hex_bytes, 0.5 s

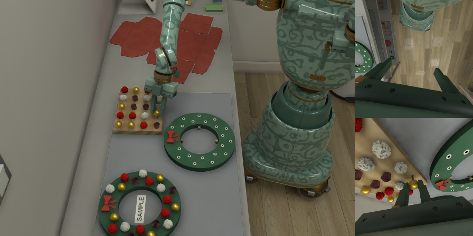R -73 1034 978, -17 91 -39, 92 0 -40, 24. L 521 793 936, 0 100 0, 96 0 -28, 110. Base. Camera 1105, 0 74 67, 100 0 0

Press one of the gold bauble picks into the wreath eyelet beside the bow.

4FBB497937B47FF767D3D800800800800800800000800800800
